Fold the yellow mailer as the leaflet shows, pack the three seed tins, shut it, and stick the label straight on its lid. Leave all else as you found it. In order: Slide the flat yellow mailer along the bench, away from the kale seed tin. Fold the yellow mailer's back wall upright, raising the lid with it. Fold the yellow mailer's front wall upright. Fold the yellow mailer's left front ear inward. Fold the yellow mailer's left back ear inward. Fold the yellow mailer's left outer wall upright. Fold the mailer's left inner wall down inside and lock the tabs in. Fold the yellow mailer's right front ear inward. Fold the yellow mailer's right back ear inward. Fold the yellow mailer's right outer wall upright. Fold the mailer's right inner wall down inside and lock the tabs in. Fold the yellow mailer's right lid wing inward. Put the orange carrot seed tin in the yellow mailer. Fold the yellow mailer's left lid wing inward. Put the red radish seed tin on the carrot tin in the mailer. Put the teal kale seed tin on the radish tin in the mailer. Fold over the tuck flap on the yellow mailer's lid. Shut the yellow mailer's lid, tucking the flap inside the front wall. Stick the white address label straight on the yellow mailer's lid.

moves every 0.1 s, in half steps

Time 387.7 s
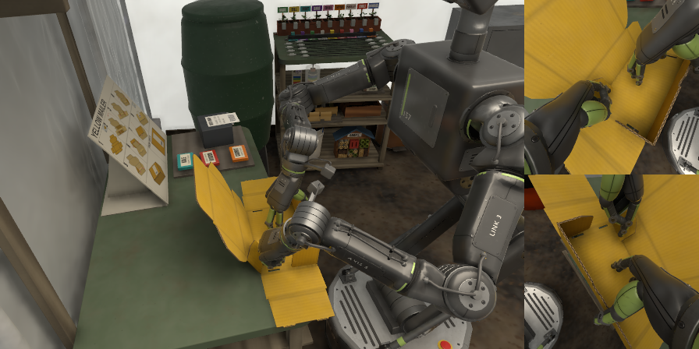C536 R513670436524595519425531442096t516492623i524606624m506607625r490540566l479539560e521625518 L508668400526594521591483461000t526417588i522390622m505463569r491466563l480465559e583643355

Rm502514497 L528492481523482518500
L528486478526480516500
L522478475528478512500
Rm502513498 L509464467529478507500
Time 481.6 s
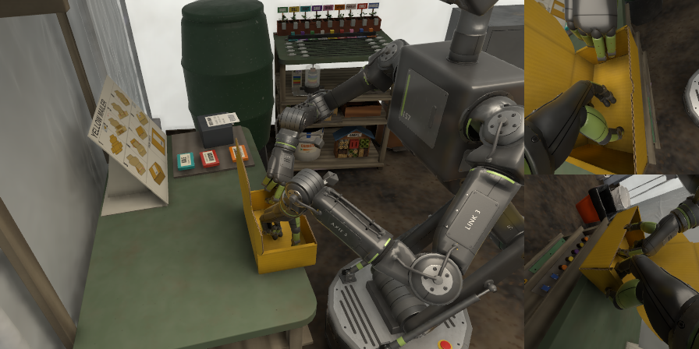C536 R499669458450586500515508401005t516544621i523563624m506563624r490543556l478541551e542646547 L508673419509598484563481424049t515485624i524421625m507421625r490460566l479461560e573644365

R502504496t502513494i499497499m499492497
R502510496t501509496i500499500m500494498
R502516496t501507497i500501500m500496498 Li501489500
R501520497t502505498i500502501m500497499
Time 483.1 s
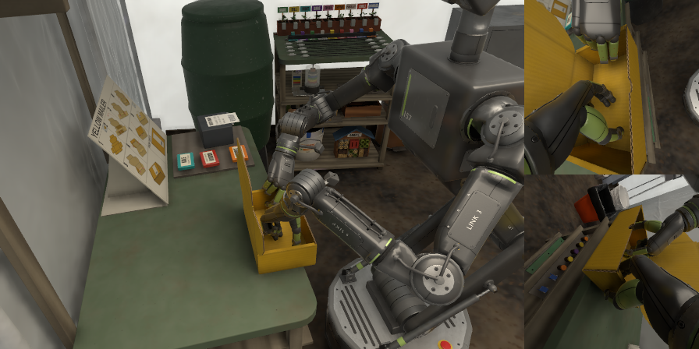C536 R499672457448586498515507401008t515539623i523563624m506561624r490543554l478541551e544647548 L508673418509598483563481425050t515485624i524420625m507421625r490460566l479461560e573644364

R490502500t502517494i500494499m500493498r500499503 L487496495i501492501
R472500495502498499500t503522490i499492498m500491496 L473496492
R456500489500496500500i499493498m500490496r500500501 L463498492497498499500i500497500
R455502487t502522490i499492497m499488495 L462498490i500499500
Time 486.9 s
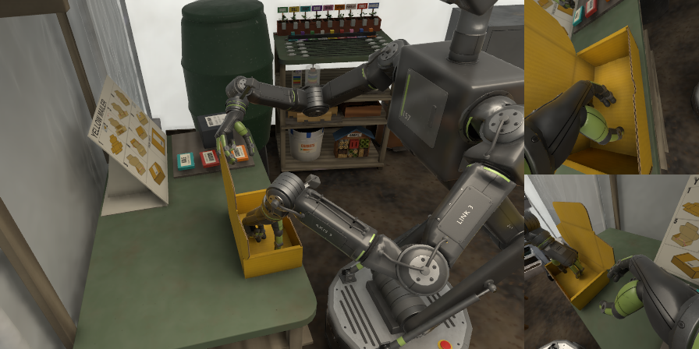C536 R478646476543568440421497439047t516516624i523578625m506578625r490540566l479539559e540641550 L497674417509598485564483425049t515485624i524421625m507421625r490460566l479461560e568642368

R445502487468528476500 Li499497501
R431504477470526477500
R417504465470522482500
R413504451474518487500
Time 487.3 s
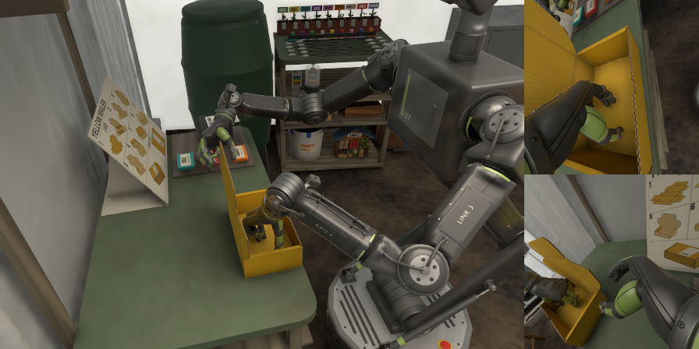C536 R463646471539544419410500456047t516516624i523578625m506578625r490540566l479539559e536643540 L497674417509598485564483425049t515485624i524421626m507421625r490460566l479461560e568642368

R438504431483514493500
R474502421491508497500
R522500451497504499500
R558498489500506500500
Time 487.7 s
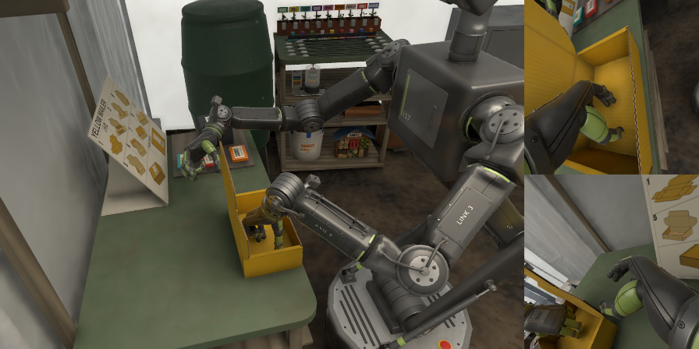C536 R457646457536534413408500462047t516516624i523578625m506578625r490540566l479539559e533644529 L497674417509599485564483425049t515485624i524421626m507421625r490460566l479461560e568642368

R572498499500512500500
R572498482500516500500t500498500
R561498458500516500500t500496501 Li499496501
R544498438500514500500
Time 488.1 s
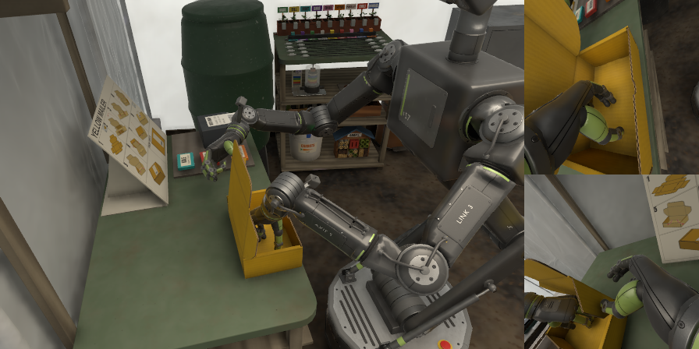C536 R470646455526534410404500473045t514518624i523578625m506578625r490540566l479539559e546654537 L497674417509598485564483425049t515485624i523422626m507421625r490460566l479461560e568642368

R518498424t501495501
R494498424t502495501
R472500439t502497500
R459502455t502499500 Li499496500
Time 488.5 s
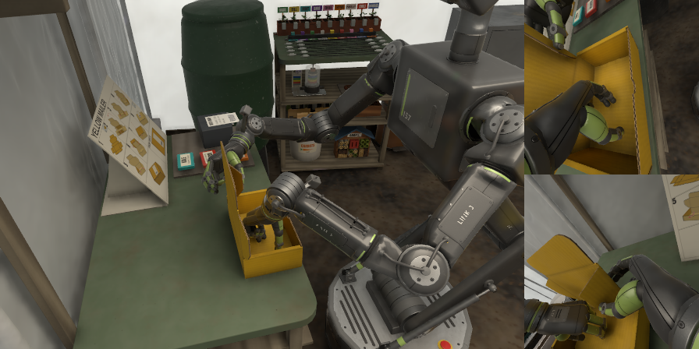C536 R470646440523534409403500475051t515512625i523578625m506578625r490540566l479539559e544654529 L497673417509598485564483425050t515485624i523421626m507421625r490460566l479461560e568642368

R462500473t502501500
R471500483t501503500 Li500496500
R484500491t501504500
Rt501505500
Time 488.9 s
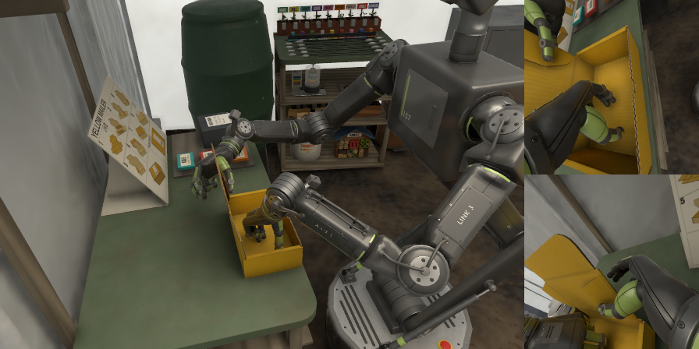C536 R464646436524534409403500475052t515511625i523578625m506578625r490540566l479539559e539652523 L497674417509598485564483425050t515485624i524420625m507421625r490460566l479461560e568642368

Rt501506500
R503498501 Li499497501
R521498512t500506499
R536498531t500506499
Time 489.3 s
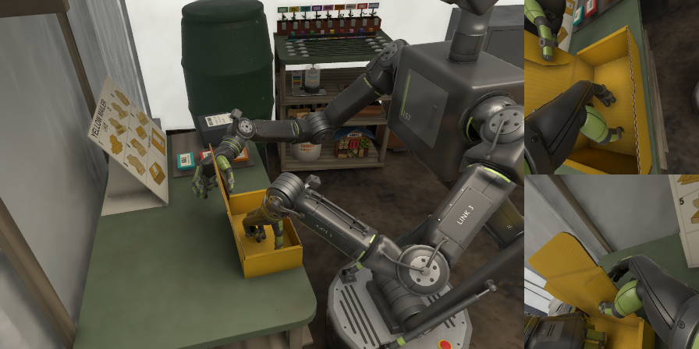C536 R466646437523534409403500475049t516515625i523578625m506578625r490540566l479539559e541653525 L497674417509598485564483425050t515485624i524420625m507421625r490460566l479461560e568642368

R536498563503500501500
R524496588504500502500
R513496589503500501500t499500500
R507496570504500499500t499498500
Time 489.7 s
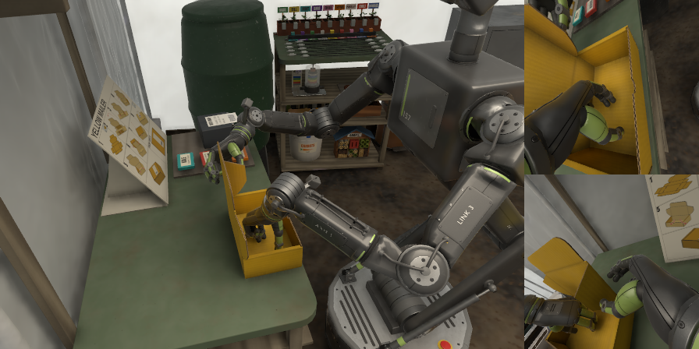C536 R472646454522536409403500476045t515518624i523578625m506578625r490540566l479539559e547654538 L497674417509598485564483425050t515485624i524421625m507421625r490460566l479461560e568642368

R503496539t500497500 Li499497501
hold
hold
hold
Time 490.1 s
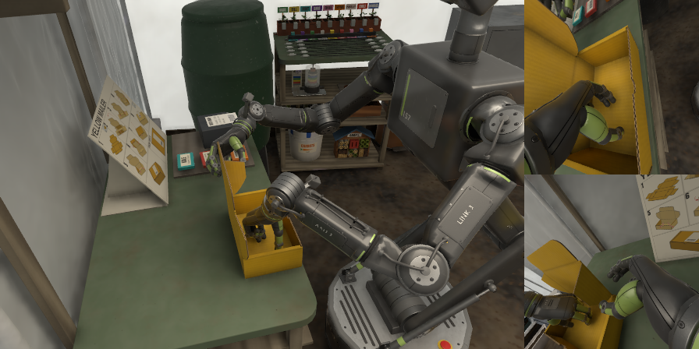C536 R472645459522537410403500476047t515516624i523578625m506578625r490540566l479539559e548654542 L497674417509598485564483425050t515485624i524421625m507421625r490460566l479461560e568642368

hold
hold
R500500514508500502500t500488501i500512500m500512500 L508494490
R502500530518500505500t500487501i500513500m500514500 L512462489
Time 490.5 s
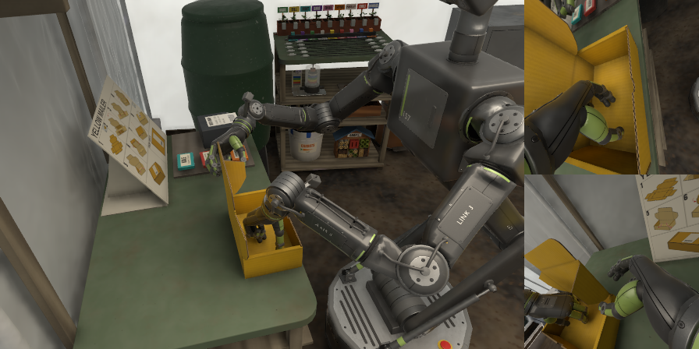C536 R472646461522541412403501476060t515509625i523585626m506584625r490540566l479539559e548653543 L498672416511598483564481425051t515485624i523418626m507421625r490460566l479461560e568642368

R503498547527498508500t500489500 L513422494496498498500i500500501
R508498558533498509500m500504500 L516398491500496500500i501503500
R509498566536500509500 L524412471510490498500i501503499
R507502566537500508500 L530438448518484495500
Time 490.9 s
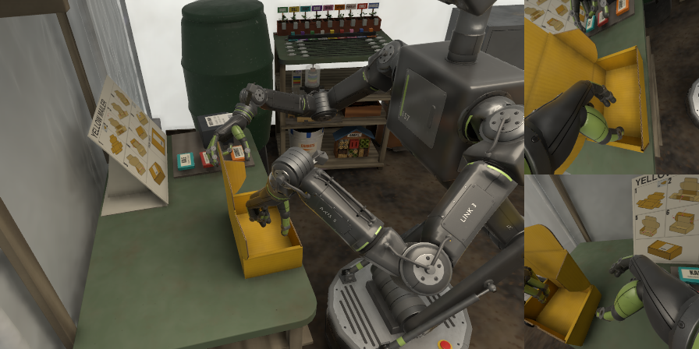C536 R472647475519563425403500476074t515502624i523591625m506592625r490540566l479539559e547647553 L502654412512599489568483428050t515485624i524421626m507421625r490460566l479461560e566636364

R504504563537500508500 L533460431524478493500
R503506561536500509500 L531472422527476493500
R504510563536500509500 L529476422529476492500
R506510564537500508500 L526474421529476492500
